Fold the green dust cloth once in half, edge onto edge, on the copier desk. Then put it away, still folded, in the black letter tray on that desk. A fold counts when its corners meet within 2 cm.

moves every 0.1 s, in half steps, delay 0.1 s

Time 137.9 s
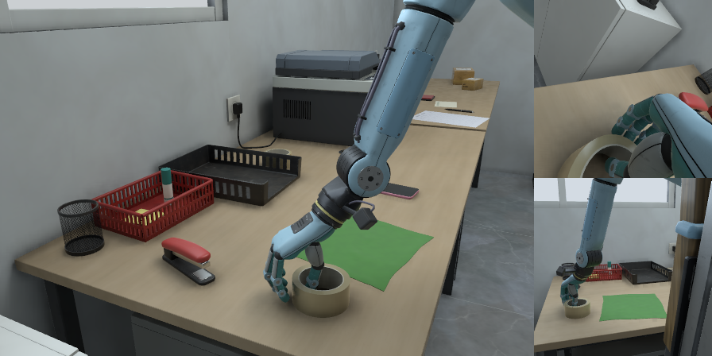C520 R508613420499600500401499487033t515522624i523570625m504570626r488567621l472570609e579478436

hold
hold
hold
hold
R502486501i500501500r500501500l500501500
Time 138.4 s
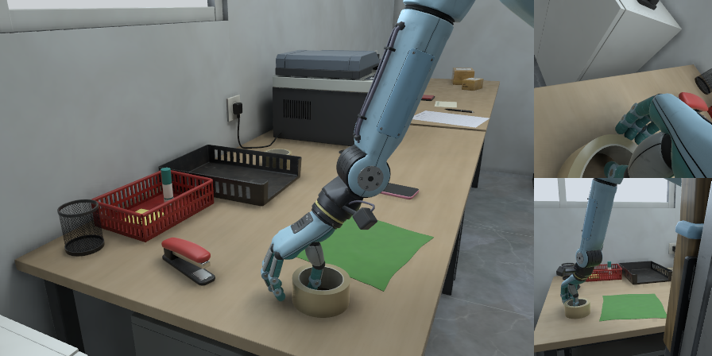C520 R508613420499600500401499487037t515521624i521572625m504572626r488572621l473575609e579478436

R502470501t500499500i500502500m500502499r500502500l500502500
R500448500t500498500i500502500r500503500
R501432505m500502500r500502500
R507426523t500498500i500502500m500502500r500502500l500502500
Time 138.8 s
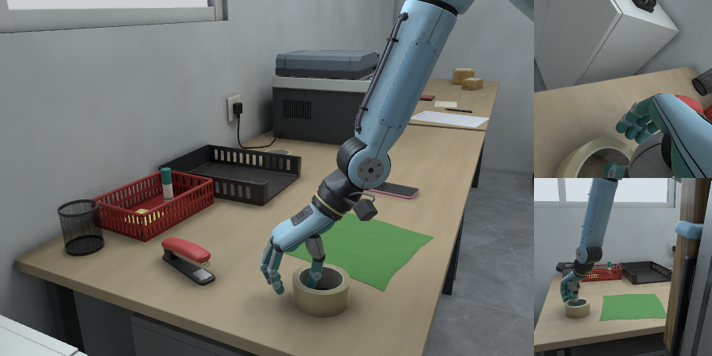C520 R508607420499600500401499487040t515519624i521574625m504574625r487575621l473577609e581473436

R517432550
R527446581
R537458607
R541466624
